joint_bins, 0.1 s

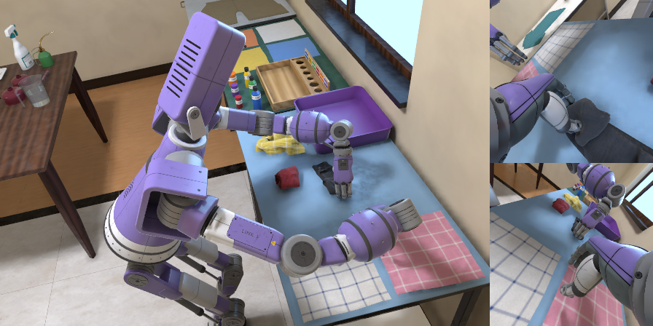R joints 93 25 -58 55 96 -83 -78, 585 -109 854, 0 0 -100, -17 99 0, 48, tips 15 15 124, 21 78 126, 4 79 125, -12 79 122. L joints 75 31 -45 72 78 -83 -75, 539 162 781, 5 12 -99, 13 98 13, 42, tips 15 -18 124, 21 -74 125, 4 -75 126, -13 -75 122. Torso joints 405. Base. Camera 302 -881 1876, -6 75 -66, 99 -3 -13

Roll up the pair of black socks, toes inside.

128 128 128 128 128 128 128 128 128 128 128 128 128 128 128 128 128 128 128 128 128 128 128 128 127 128 129 101 128 126 128 128 129 128 128 129 128 128 131 128 128 128 128 128
